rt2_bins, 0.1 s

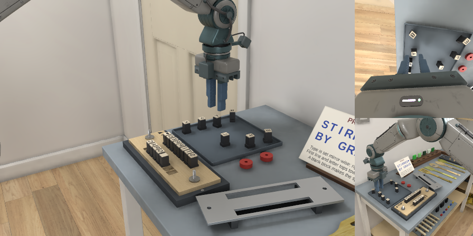R 684 144 67, -2 0 -100, 32 -95 -1, 24. Base. Camera 283 -721 440, 30 87 -39, 94 -34 -5

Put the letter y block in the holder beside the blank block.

0 128 128 128 128 127 127 198 128 128 128
